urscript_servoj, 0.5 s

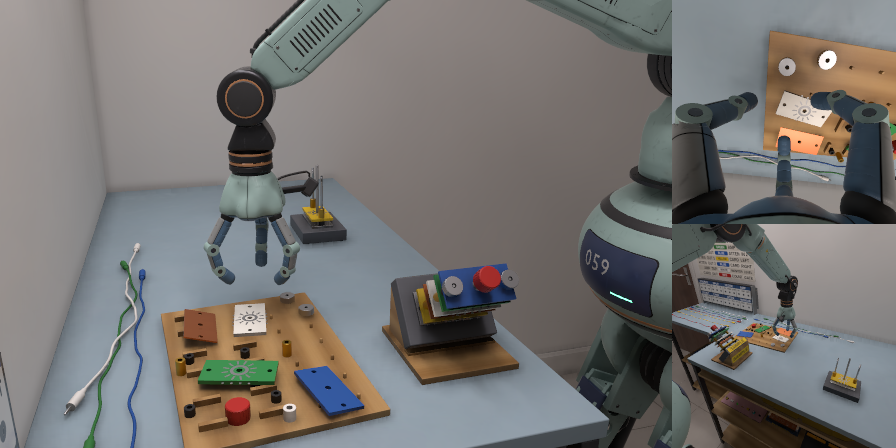R joints 13 56 72 1 48 -86, 599 -141 69, -1 0 -100, 31 95 0, 67, tips 0 -41 144, 36 21 143, -35 21 143. Torso joints 320. Base. Camera 708 654 405, -26 -91 -32, -96 28 0
servoj([0.2282, 0.9759, 1.2623, 0.0191, 0.8447, -1.4965])
rq_move(135)
set_thumb([0.000, -0.041, 0.144])
set_index([0.036, 0.021, 0.143])
set_middle([-0.035, 0.021, 0.143])
set_torso([0.320])
set_base([0.000, 0.000, 0.0000])

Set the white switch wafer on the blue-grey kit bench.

servoj([0.1835, 1.0415, 1.2163, 0.0256, 0.8143, -1.4482])
rq_move(134)
set_index([0.036, 0.021, 0.144])
set_middle([-0.036, 0.021, 0.143])
set_base([0.000, 0.000, 0.0005])
